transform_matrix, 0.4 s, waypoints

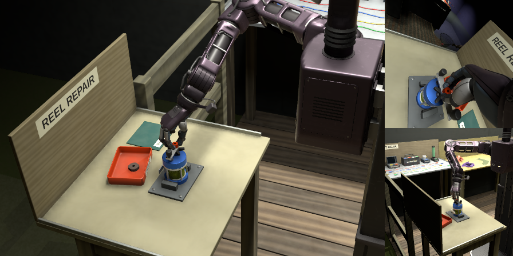R 471 -11 131, -2 0 -100, 70 72 -2, 12, tips 12 28 104, 20 50 105, 5 54 105, -9 34 55, -18 33 49. Base. Camera -99 1067 1075, 35 -73 -59, -92 -39 -6
matrix: -0.715 0.699 -0.019 0.471 0.699 0.715 -0.005 -0.011 0.010 -0.016 -1.000 0.131; gripper: 0.012; thumb: 0.012 0.028 0.104; index: 0.020 0.050 0.105; middle: 0.005 0.054 0.105; ring: -0.009 0.034 0.055; little: -0.018 0.033 0.049
base: 0.000 0.000 0.000

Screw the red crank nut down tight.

matrix: 0.103 0.995 -0.007 0.473 0.995 -0.103 -0.002 -0.010 -0.002 -0.007 -1.000 0.132; gripper: 0.000; thumb: 0.014 0.037 0.101; index: 0.019 0.045 0.103; middle: 0.005 0.050 0.104; ring: -0.009 0.034 0.052; little: -0.017 0.034 0.046
